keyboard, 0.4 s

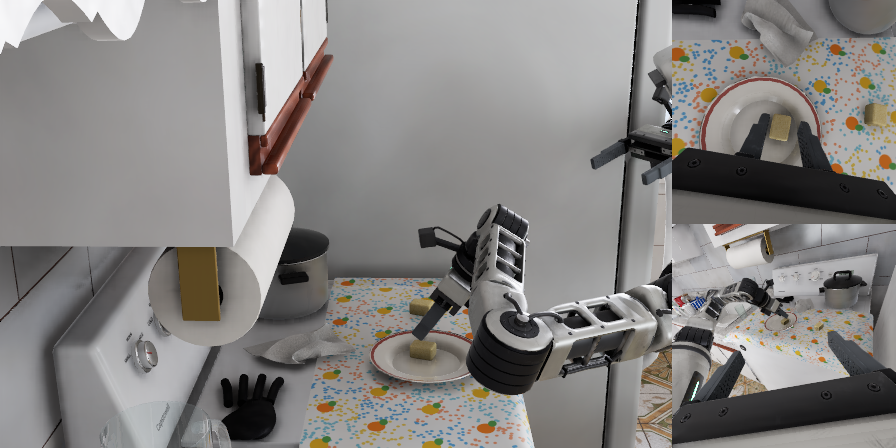R 487 449 1562, -84 28 -46, -48 1 88, 110. L 127 633 1340, -51 83 22, 39 0 92, 38. Camera 694, -1 33 95, 100 2 0

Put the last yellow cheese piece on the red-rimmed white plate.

L> d21 r29 w60 z11
